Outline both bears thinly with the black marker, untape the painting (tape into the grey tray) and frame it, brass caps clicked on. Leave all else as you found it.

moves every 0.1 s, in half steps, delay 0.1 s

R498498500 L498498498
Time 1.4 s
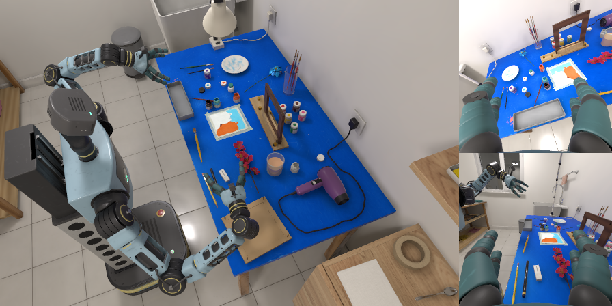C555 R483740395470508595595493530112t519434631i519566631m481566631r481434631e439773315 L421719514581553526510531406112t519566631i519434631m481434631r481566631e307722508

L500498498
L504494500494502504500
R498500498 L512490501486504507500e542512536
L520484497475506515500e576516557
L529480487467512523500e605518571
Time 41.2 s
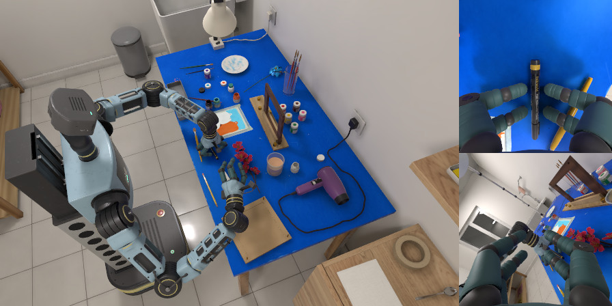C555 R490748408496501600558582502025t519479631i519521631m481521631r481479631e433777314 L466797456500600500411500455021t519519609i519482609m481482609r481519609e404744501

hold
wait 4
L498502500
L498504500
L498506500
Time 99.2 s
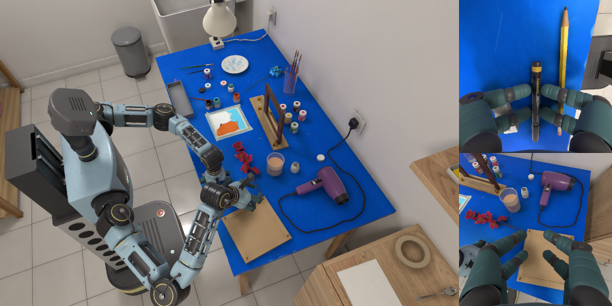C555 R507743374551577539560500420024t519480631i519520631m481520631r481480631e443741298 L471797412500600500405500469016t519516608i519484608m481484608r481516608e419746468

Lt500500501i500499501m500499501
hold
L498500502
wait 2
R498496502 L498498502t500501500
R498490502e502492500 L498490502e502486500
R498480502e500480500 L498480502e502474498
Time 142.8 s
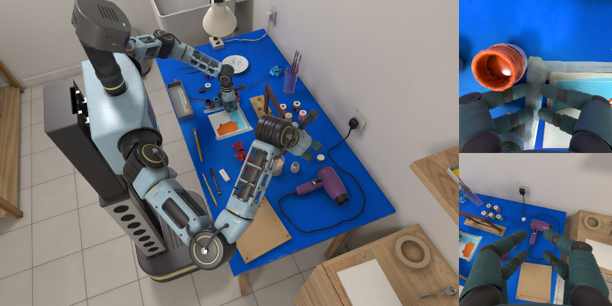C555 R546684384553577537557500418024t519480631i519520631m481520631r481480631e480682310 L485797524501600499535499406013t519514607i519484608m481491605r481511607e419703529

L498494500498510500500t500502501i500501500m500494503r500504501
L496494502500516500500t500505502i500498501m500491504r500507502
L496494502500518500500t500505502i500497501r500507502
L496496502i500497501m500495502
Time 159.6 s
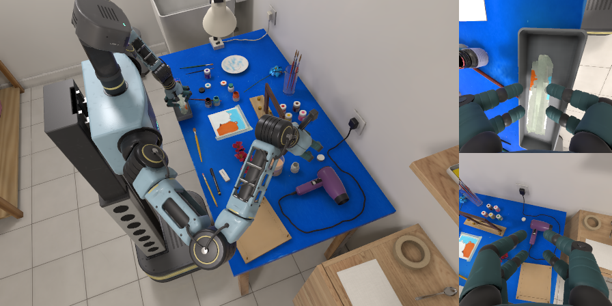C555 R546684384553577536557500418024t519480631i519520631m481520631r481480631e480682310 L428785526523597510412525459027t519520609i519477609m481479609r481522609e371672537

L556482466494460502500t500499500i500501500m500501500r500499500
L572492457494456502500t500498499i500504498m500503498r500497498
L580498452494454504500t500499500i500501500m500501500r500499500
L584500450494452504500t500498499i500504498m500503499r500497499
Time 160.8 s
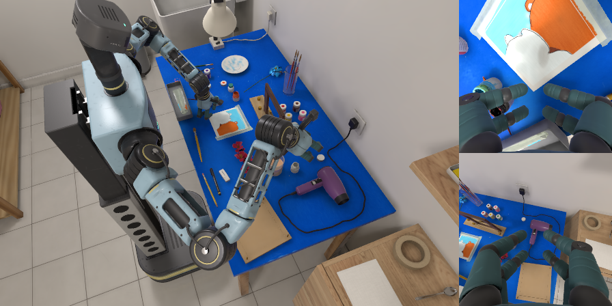C555 R546684384553577536557500418024t519480631i519520631m481520631r481480631e480682310 L466785504508599512468514406019t519518609i519482609m481483609r481518609e406694537

L582502450494454502500
L582502450494452502500
L584502452494452502500
L584502452494452502500
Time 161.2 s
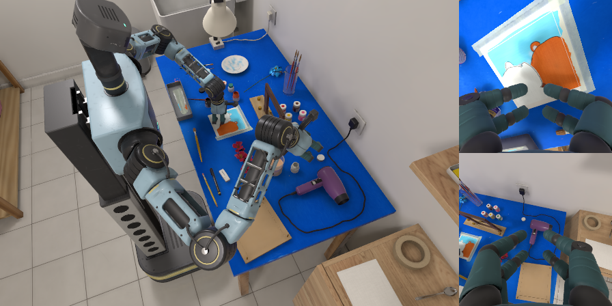C555 R546684384553577536557500418024t519480631i519520631m481520631r481480631e480682310 L480785496504599510494510401019t519518609i519482609m481483609r481518609e420700530

L582502452494454502500
L578502453496454502500e573520443
L572504457496458502500
L560508465496464500500
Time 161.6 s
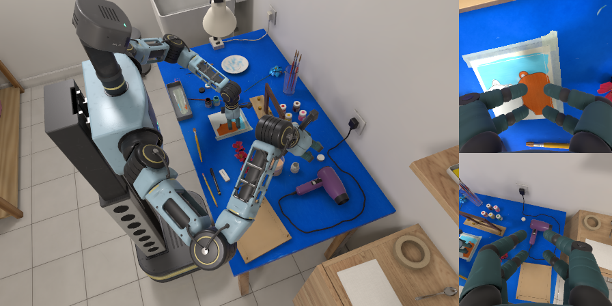C555 R546684384553577536557500418024t519480631i519520631m481520631r481480631e480682310 L493786488499600508520508402019t519518609i519482609m481483609r481518609e432704521

L547518472496472500500
L531520481498482498500
L515516489498490498500
L504506496
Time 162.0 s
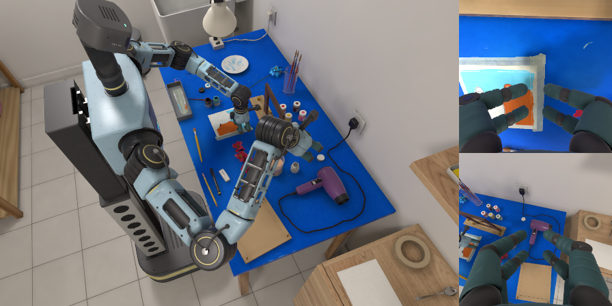C555 R546684384553577537557500418024t519480631i519520631m481520631r481480631e480682310 L500789484498600506533506406019t519518609i519482609m481483609r481518609e437707515

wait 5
L498500502
hold
hold
L498498502
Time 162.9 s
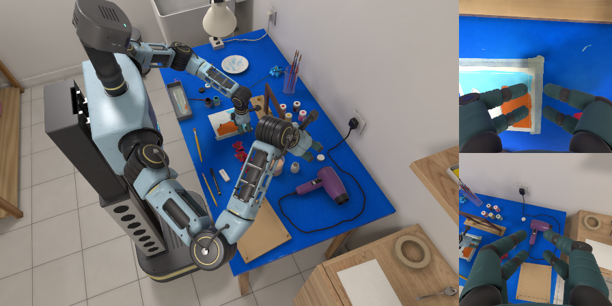C555 R546684384553577537557500418024t519480631i519520631m481520631r481480631e480682310 L500789484498600506533506406019t519518609i519482609m481483609r481518609e437707515

hold
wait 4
L498512500
L496526500
L496536500
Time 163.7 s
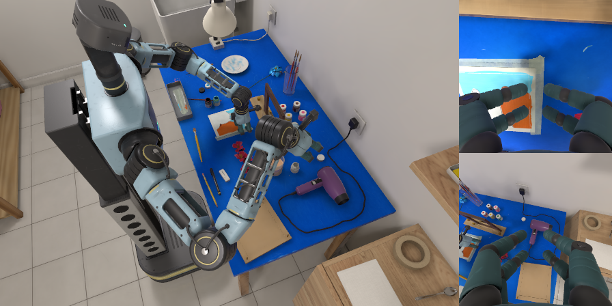C555 R546684384553577537557500418024t519480631i519520631m481520631r481480631e480682310 L500791484498600506533506406019t519518609i519482609m481483609r481518609e437708514

L496538500
L496534500
L496526500
L498516500
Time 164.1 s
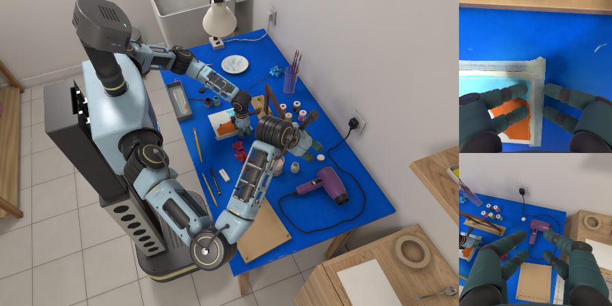C555 R546684384553577537557500418024t519480631i519520631m481520631r481480631e480682310 L500796484498600506533506406019t519518609i519482609m481483609r481518609e437710512

hold
L498506500498500500500
hold
hold
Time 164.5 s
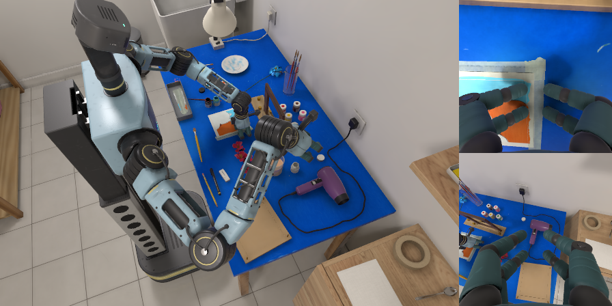C555 R546684384553577537557500418024t519480631i519520631m481520631r481480631e480682310 L500797484498600505533505406019t519517609i519482608m481483608r481517609e438710511

Li500500501m500499501
hold
hold
L498508502
Lm500499502
Li500500502
Lt500501501
Lr500501501
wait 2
L498506498
L498506496
L500506494i500500502m500498502
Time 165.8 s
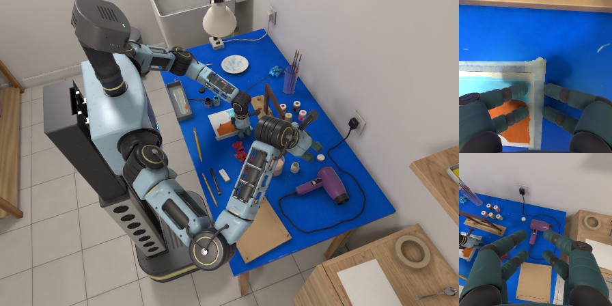C555 R546684384553577537557500418024t519480631i519520631m481520631r481480631e480682310 L500797484498600505534505406019t519518609i519483609m481483609r481517609e438710511

L500506492m500498502
L500506490m500498502r500501501
L501506488m500499502
L501508488i500500502m500499502r500500501
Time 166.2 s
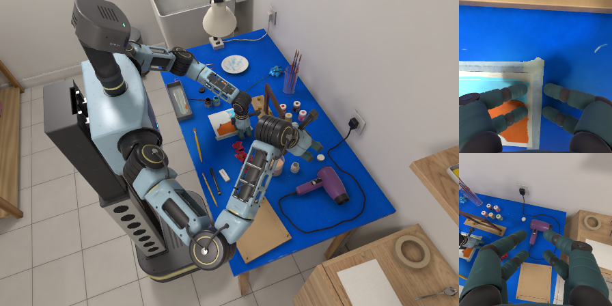C555 R546684384553577537557500418024t519480631i519520631m481520631r481480631e480682310 L500797483498600505534506406021t519518609i519481609m481481609r481518609e438710511

L501508486m500500502
L501508486m500501502
L501508488t500499500
L501508488r500501500
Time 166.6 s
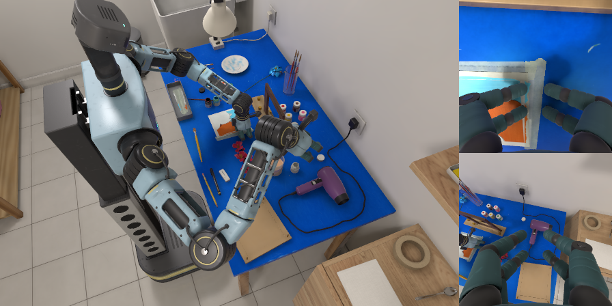C555 R546684384553577537557500418024t519480631i519520631m481520631r481480631e480682310 L501797481498600505533506406020t519518609i519482610m481481609r481517610e439711509

L501508488i500501502m500501502
L501508488i500501502
L501508488i500501501
Lt500501500m500501502
